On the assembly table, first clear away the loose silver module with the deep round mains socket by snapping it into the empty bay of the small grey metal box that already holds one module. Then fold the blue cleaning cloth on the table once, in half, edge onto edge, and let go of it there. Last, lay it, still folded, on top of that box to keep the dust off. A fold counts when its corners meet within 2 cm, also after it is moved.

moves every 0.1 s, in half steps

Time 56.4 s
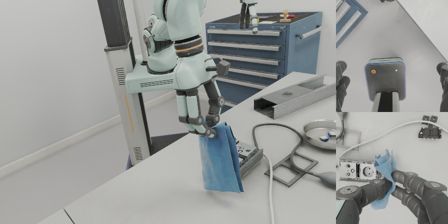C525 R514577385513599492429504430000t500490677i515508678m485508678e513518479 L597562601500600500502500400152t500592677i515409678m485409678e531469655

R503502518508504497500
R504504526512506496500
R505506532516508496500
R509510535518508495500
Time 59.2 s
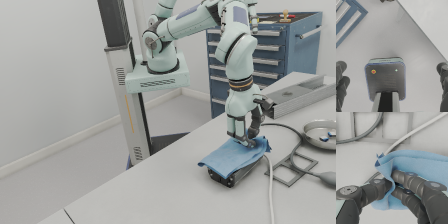C525 R547608417514598510420517442000t500490677i515507678m485508678e547524496 L597562601500600500502500400152t500592677i515409678m485409678e531469655

hold
hold
hold
R498498500500494500500
R498498502500488500500
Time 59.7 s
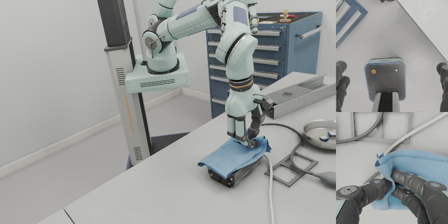C525 R546608416514598511421517441000t500490677i515507678m485508678e547524496 L597562601500600500502500400152t500592677i515409678m485409678e531469655

R500498502500484500500
R500498500500482500500
R500498498500482500500
R500500500500482500500
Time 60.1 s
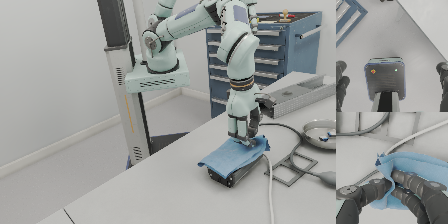C525 R546608416512598512429517432000t500490677i515508678m485508678e545523495 L597562601500600500502500400152t500592677i515409678m485409678e531469655

R502500502500488498500
hold
hold
hold
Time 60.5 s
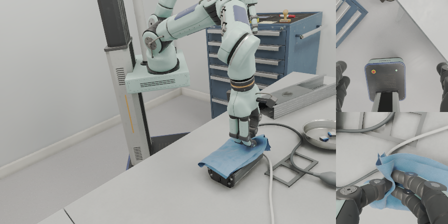C525 R547608417512598513433518428000t500490677i515508678m485508678e545523495 L597562601500600500502500400152t500592677i515409678m485409678e531469655

R500504502i500493497
R500508502502500498500t500503497i500499498m500499498
R500508502504498497500t500491499i500511500m500511500
R498502498504496497500t500483500i500519500m500519500
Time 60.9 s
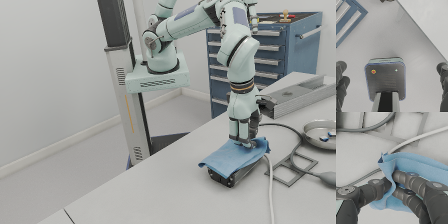C525 R547609417513598515434520428002t500486676i515511677m485511677e544524494 L597562601500600500502500400152t500592677i515409678m485409678e531469655

R498498498502494498500t500481501i500519501m500520501
R496500499502494500500t500488501i500517501m500519501
R498502498500494500500i500513501m500515501
R495502497500494500500i500511501m500512501
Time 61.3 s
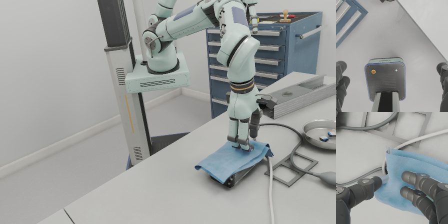C525 R547608417513598516437521425034t500471677i515527677m485527677e543524493 L597562601500600500502500400152t500592677i515409678m485409678e531469655

R496502499500494500500i500509502m500510502
R496504499i500507502
R496504499500496500500
R493502497500494500500i500505502m500506502
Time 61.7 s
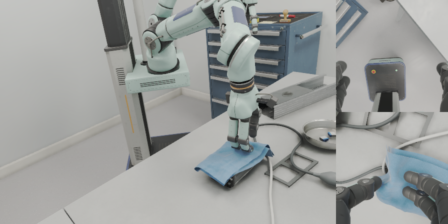C525 R546608417513598516439520423037t500471677i515530677m485530677e542523493 L597562601500600500502500400152t500592677i515409678m485409678e531469655

R493504497502494500500i500504502m500505502
R493504497502494500500i500503502m500504502
Rm500503502
Ri500503502m500503502
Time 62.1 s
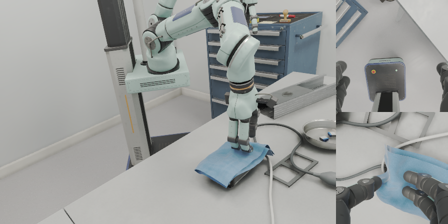C525 R545608416513598517443521421036t500471677i515529678m485530678e541523492 L597562601500600500502500400152t500592677i515409678m485409678e531469655

Ri500503502m500503502
hold
Ri500502501m500503501
R498500500t500497500i500506501m500507501
R500488502t500493500i500511501m500511501
R500474502t500490500i500516500m500515500
R503462504t500490500m500513499
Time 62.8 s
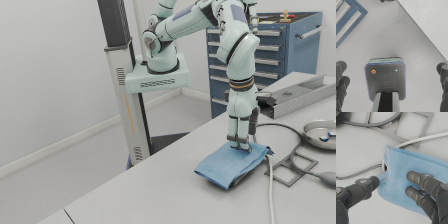C525 R545606416512598517443521421046t500466677i515535680m485536679e541522492 L597562600500600500502500400152t500592677i515409678m485409678e531469655

R512456496496500503500i500504499m500504499e505488509
R524456482491500507500i500499499m500499499
R538460468485500510500
R545464459482500513500m500498500 L500500500
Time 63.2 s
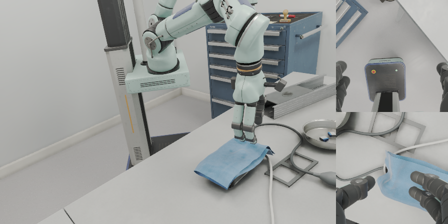C525 R550597413508599511442514420061t500458677i515542678m485542678e542520494 L597562601500600500502500400152t500592677i515409678m485409678e531469655

R543468459482500513500
R536476466485500510500i500499500m500499500
R523484476489500508500
R510492488
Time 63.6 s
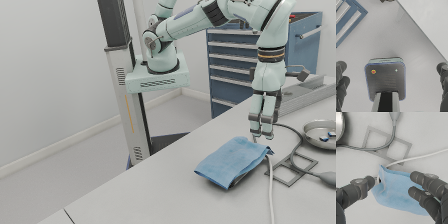C525 R557591405500600501441501419060t500458677i515541678m485541678e543524493 L597562600500600500502500400152t500592677i515409678m485409678e531469655

hold
hold
hold
hold
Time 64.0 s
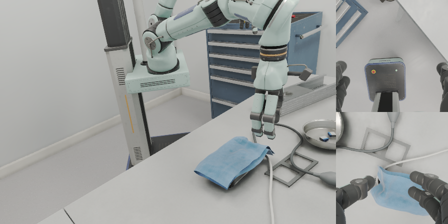C525 R557591405500600500441500419060t500458677i515541678m485541678e543524493 L597562600500600500502500400152t500592677i515409678m485409678e531469655

hold
hold
hold
hold
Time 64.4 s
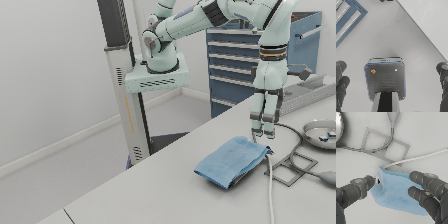C525 R557591405500600500441500419060t500458677i515541678m485541678e543524493 L597562600500600500502500400152t500592677i515409678m485409678e531469655

hold
hold
hold
hold
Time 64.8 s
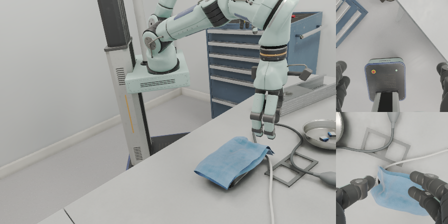C525 R557591405500600500441500419060t500458677i515541678m485541678e543524493 L597562600500600500502500400152t500592677i515409678m485409678e531469655

done
